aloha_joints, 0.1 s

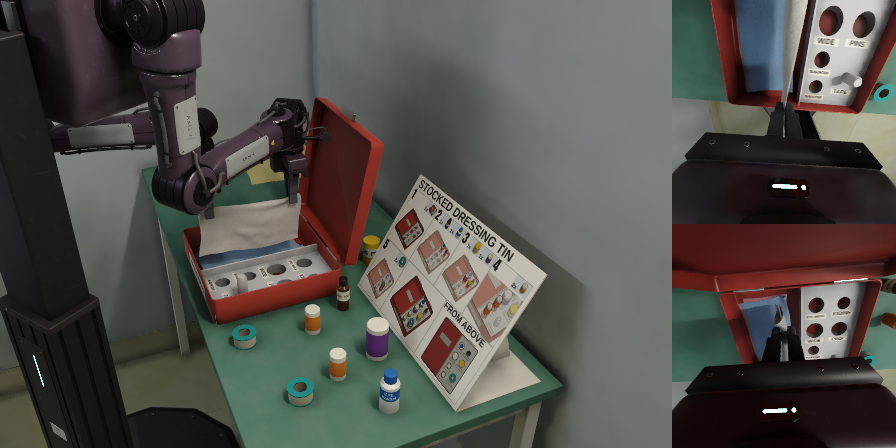R joints -3 -2 -2 99 -18 -96 53, 431 -184 171, -1 0 -100, -55 -83 0, 9. L joints -5 1 -49 100 -29 -96 44, 265 -72 172, 0 0 -100, -56 -83 0, 3. Torso joints 944. Base. Camera -614 -984 868, 72 47 -51, 54 -84 0
[-0.090, 0.020, -0.848, 1.747, -0.506, -1.682, 0.759, 0.02, -0.055, -0.031, -0.028, 1.727, -0.312, -1.681, 0.924, 0.08, 0.944, 0.000, 0.000, 0.000]

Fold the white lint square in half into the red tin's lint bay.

[-0.047, 0.029, -0.914, 1.662, -0.481, -1.612, 0.803, 0.05, -0.085, -0.010, -0.009, 1.695, -0.314, -1.614, 0.910, 0.04, 0.944, 0.000, 0.000, 0.000]
